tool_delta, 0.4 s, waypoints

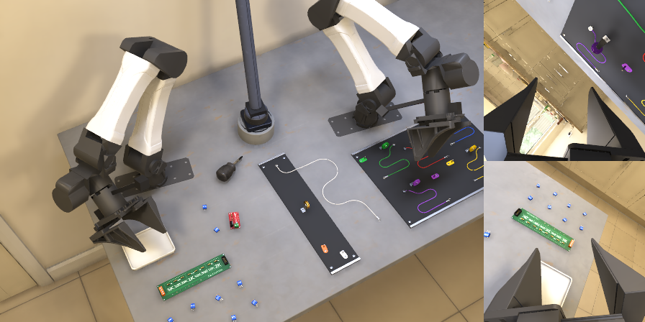R -215 1012 512, 52 59 -61, -42 -45 -79, 75. L 407 1014 723, 10 61 -79, 66 55 51, 75. Camera 1136, -2 82 57, 100 2 0

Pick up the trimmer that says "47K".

R500499500500500499490 L503495501501501502494
